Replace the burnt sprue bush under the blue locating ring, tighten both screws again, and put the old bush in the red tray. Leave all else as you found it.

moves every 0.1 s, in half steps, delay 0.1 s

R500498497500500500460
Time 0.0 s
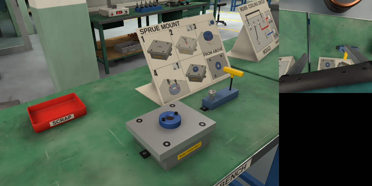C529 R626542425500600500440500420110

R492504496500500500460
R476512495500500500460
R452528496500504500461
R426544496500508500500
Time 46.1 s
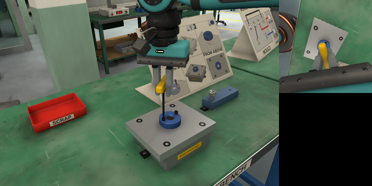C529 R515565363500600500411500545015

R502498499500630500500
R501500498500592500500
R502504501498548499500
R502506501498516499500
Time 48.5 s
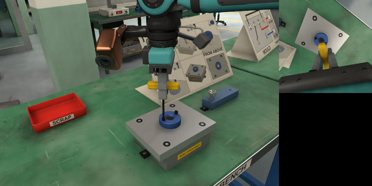C529 R515566363500600501499501400015

R502500500500360498500
R502500500500360498500
R502500501499360497500
R502500501498360499500
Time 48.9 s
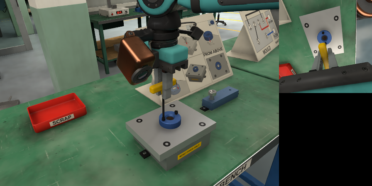C529 R515566363500600501565501424015

R503500500499362499500
R502500499500362500500
R502500499502362499500
R502500500502360500500
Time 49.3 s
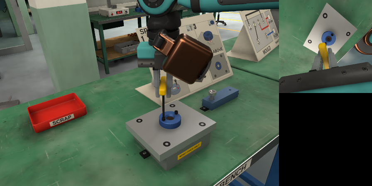C529 R515566363499600500600501495015

R502500500502360498500
R502500499501368498500
R503496499501408498500
R501494498501452498500
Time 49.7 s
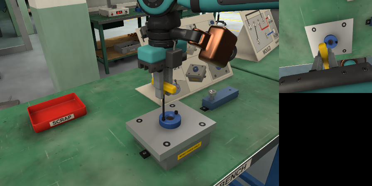C529 R515566363500600500573501568015

R501490499
R503488500500504500500
R503488500500544500500
R503492500500588500500
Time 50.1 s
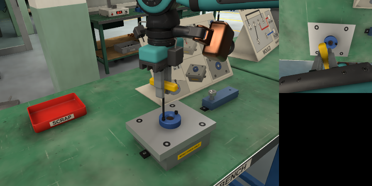C529 R515565363500600500569500572015

R501496499500622500500
R501496498500634500500
R503496499499636502500
R502496499499636502500
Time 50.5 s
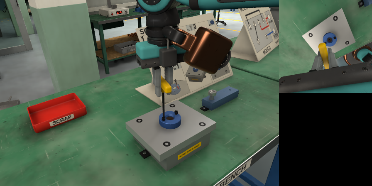C529 R515564363501600500599499516015

R504498500500636502500
R502498500500638502500
R502498499501638502500
R502498499501638502500
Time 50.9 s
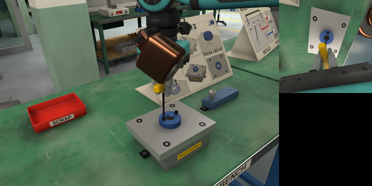C529 R515565363500600500573500431015

R503498500500638500500
R503496499500638500500
R503496499500638500500
R502496498502636502500
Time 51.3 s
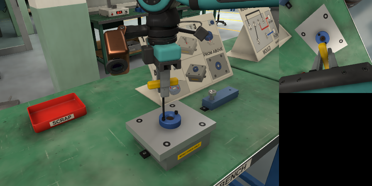C529 R515564363501600499500499400015

R502498498502636502500
R502498500502638502500
R502498499500638500500
R502498499500638500500
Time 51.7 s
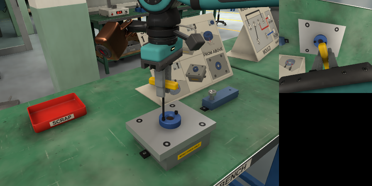C529 R515565363500600500427500432015

R501496499500638500500
R503496499501638498500
R503496499501638498500
R502498500500636498500
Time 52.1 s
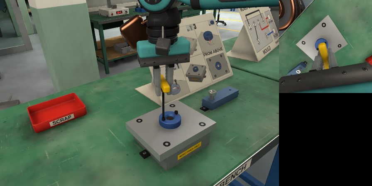C529 R515564363500600500400500496015

R502498500500636500500
R502498499500638500500
R502498499500638500500
R502498499500630500500
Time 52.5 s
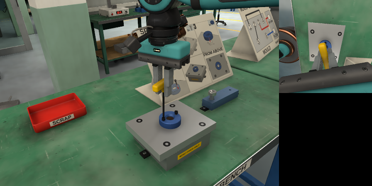C529 R515565363499600500429500570015

R501500498501592498500
R501504498
R503506499498516499500
R502508501
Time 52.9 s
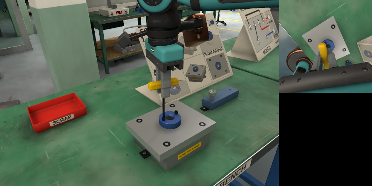C529 R515565363500600500472500596015

hold
hold
hold
R502500499501454498500
R502500499502408499500
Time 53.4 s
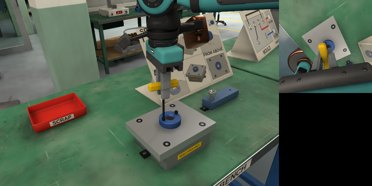C529 R515566363500600500472500596015

R503500499502374501500
R503500499500364500500
R503500500500362500500
R502500499500362500500
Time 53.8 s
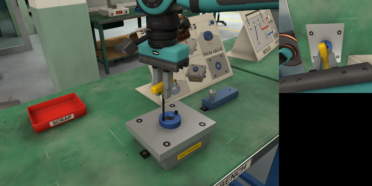C529 R515566363500600500416500555015

R502500499500362500500
R502500499501360502500
R502500500500360502500
R504500501500360502500
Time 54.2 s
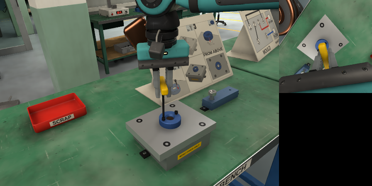C529 R515566363501600500403501477015

R503500499500362500500
R503500499500362500500
R503500500499362499500
R503500500497360500500
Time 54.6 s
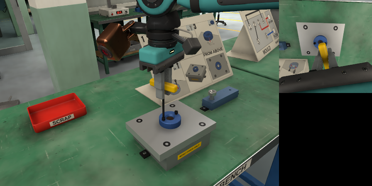C529 R515566363500600501450501413015

R503500501497360499500
R502500500498360500500
R502500500500362500500
R502500500500362500500
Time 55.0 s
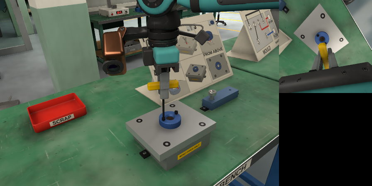C529 R515566363500600500529500404015

R502500501500362500500
R500500500498360499500
R501500499500360497500
R502500499502360499500
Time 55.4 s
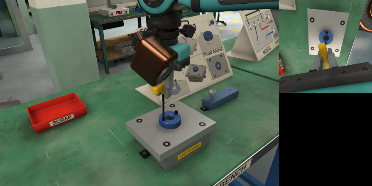C529 R515566363499600500585500447015

R502500499500362500500
R502500500500362500500
R502500500500362498500
R502500499501368498500
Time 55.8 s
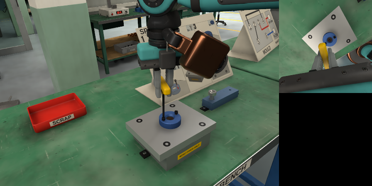C529 R515566363499600500594501535015

R501496498501406498500
R501494498
R501490499
R503488500501504502500
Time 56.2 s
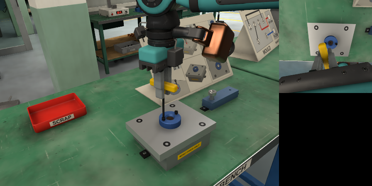C529 R515566363501600500565500576015

R504488499501544502500
R503492500501588502500
R501496499500622500500
R501496498499634502500
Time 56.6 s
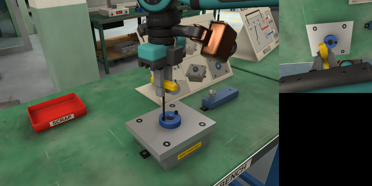C529 R515564363500600501579500561015

R503496499499636502500
R502496499499636502500
R502498500500638502500
R502498500500638502500
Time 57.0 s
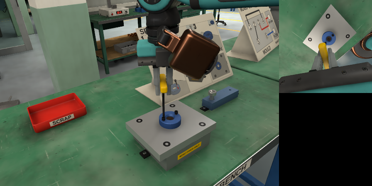C529 R515564363500600500599500486015

R502498499500638500500
R504498500498638501500
R503498500499638501500
R503498499502638501500
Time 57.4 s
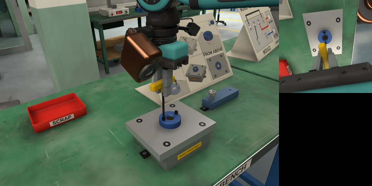C529 R515564363501600500549499413015

R503496499502636501500
R502496498502636500500
R502496498502638502500
R502498500500638502500
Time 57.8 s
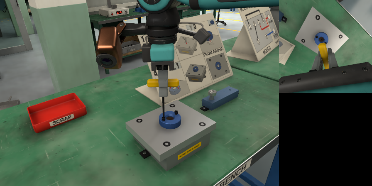C529 R515564363500600500470500405015

R502498499500638500500
R502498499500638500500
R501496499501638499500
R501496498501638498500
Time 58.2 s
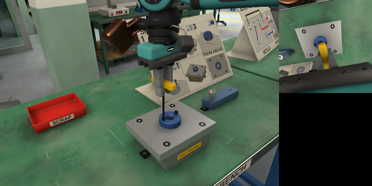C529 R515564363500600499410499457015

R503496499500636500500
R502498500500636500500
R502498500500638500500
R502498499499638498500
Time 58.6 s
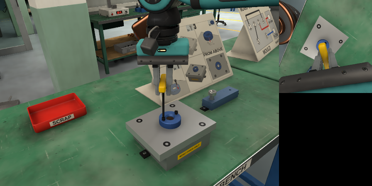C529 R515564363499600500407500536015

R502498499499638498500
R502498499502630499500
R501500498501592498500
R501504498500548500500
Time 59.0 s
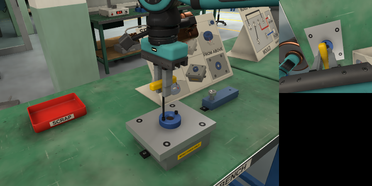C529 R515564363500600500460500592015

R502506501
R502508501
hold
hold
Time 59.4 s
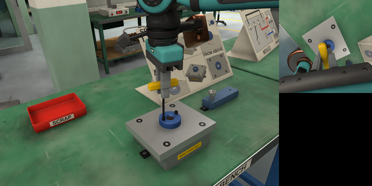C529 R515566363500600500472500596015

hold
R502500499500456500500
R502500499500410500500
R503500499500374500500
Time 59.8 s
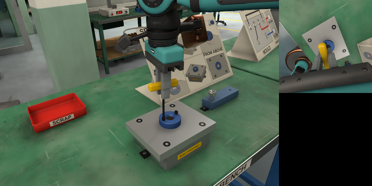C529 R515566363500600500461500592015

R503500499500364500500
R503500500500362500500
R503500500500360500500
R502500499500360500500
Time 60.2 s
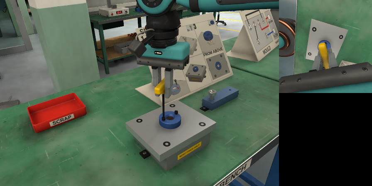C529 R515566363500600500404500527015

R502500499501360502500
R502500500500362502500
R502500500500362502500
R503500499500362500500
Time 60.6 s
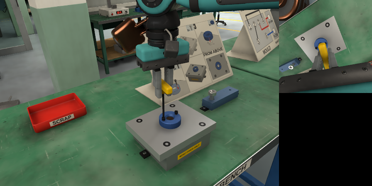C529 R515566363500600500409500458015

R503500499500360500500
R503500500499360501500
R503500500498360501500
R503500501498362501500
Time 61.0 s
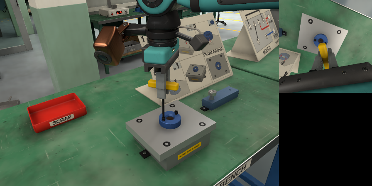C529 R515566363500600500479500402015

R502500500500362500500
R502500500500362500500
R502500500500360498500
R502500501501360498500
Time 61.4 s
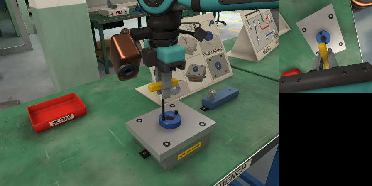C529 R515566363499600500556501417015

R502500501501360498500
R501500499500362500500
R502500499500362500500
R502500499499360498500
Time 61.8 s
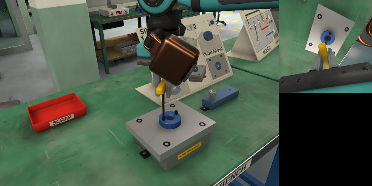C529 R515566363499600500597501475015

R502500500500360498500
R502500500500360498500
R502500499502368499500
R503496499503406499500
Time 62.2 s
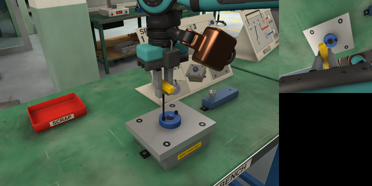C529 R515565363500600500579501561015

R501494498
R503490500500484500500
R503488500500504500500
R503488500500544500500
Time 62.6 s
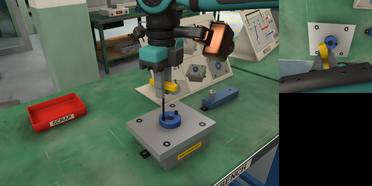C529 R515565363500600500564500577015

R503492500500588500500
R501496499500622500500
R501496498500634500500
R503496499499636502500
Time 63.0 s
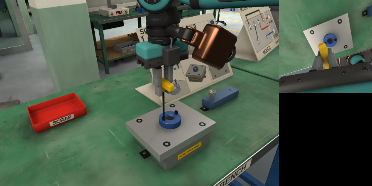C529 R515564363500600500597499526015

R502498499499636502500
R502498500500638502500
R502498500500638502500
R502498499501638502500
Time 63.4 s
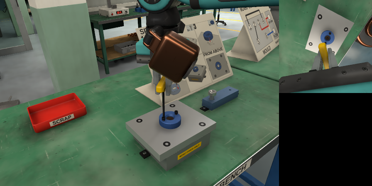C529 R515564363500600500585500448015

R503496498501638502500
R504496499500638500500
R503496499499636502500
R502498501499636502500
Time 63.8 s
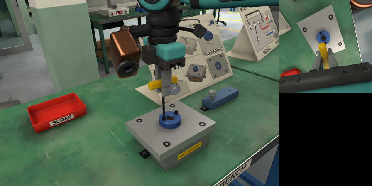C529 R515564363501600500520500402015

R502498500502638502500
R502498498502638500500
R502498498502638500500
R501498497500638500500
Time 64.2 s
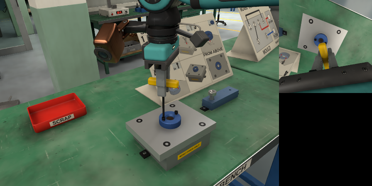C529 R515564363500600500442500418015

R502496499500638500500
R503496500500638500500
R503496499500636500500
R502498501503636499500
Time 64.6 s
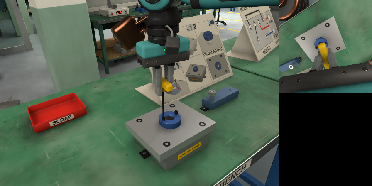C529 R515564363500600499403500476015

R502498500502638498500
R502498500500638498500
R501498498500638500500
R502496499500638500500
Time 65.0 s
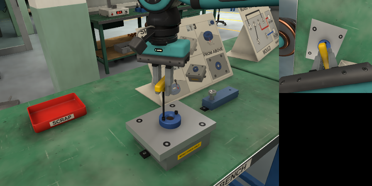C529 R515564363500600500422500562015

R502498499500630500500
R501500498500592500500
R501504498
R502506501
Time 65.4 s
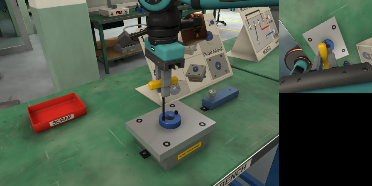C529 R515564363500600500469500595015

R502508501
R502504501500502500500
hold
hold
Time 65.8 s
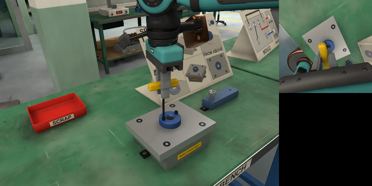C529 R515565363500600500472500596015

hold
R502500499500454500500
R502500499500408500500
R503500499500374500500
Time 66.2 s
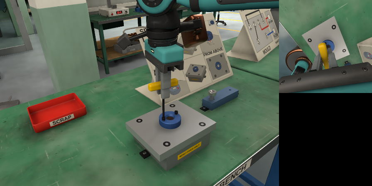C529 R515565363500600500453500588015

R503500499500364500500
R503500500500362500500
R503500500500360500500
R502500499500360500500
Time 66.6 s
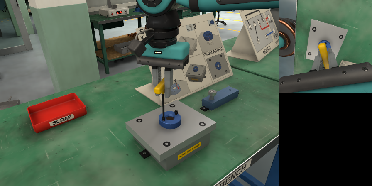C529 R515565363501600500404501527015

R504500499501360502500
R504500500500360502500
R504500501500362502500
R502500501500362500500
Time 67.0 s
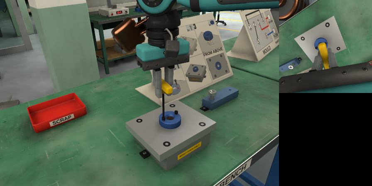C529 R515565363500600500410500457015

R503500499500362500500
R503500500500360500500
R503500500500360500500
R503500501499360498500
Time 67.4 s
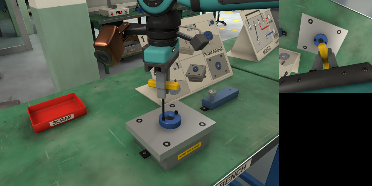C529 R515565363500600501469501405015

R502500500500362498500
R502500500500362498500
R502500500500362500500
R502500501498360499500
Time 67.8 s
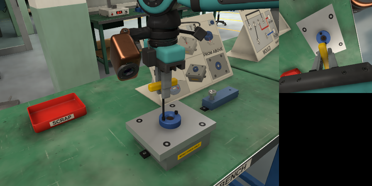C529 R515565363500600501557501418015

R502500501498360499500
R503500500500360497500
R502500499502368499500
R502500499502406499500
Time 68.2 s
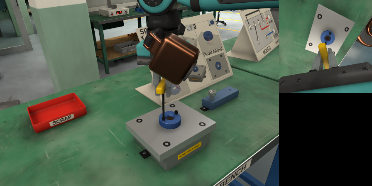C529 R515565363500600500597500475015

hold
hold
hold
R502500500500498500500
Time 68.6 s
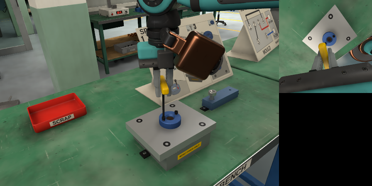C529 R515565363500600500600500506015

hold
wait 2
R502498500
R502494500
R502490500
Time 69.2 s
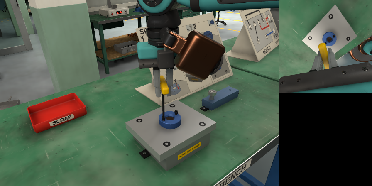C529 R515565363500600500600500506015

R502486498
R502482498
R504480500500502500500
R515480511500510500500
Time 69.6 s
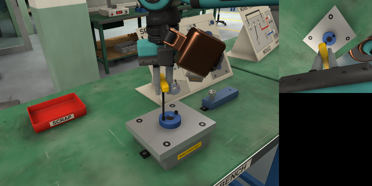C529 R515563363500600500600500506015

R531484524500522500500
R558490547500544500500
R579496567500568500500
R597498583500592500500
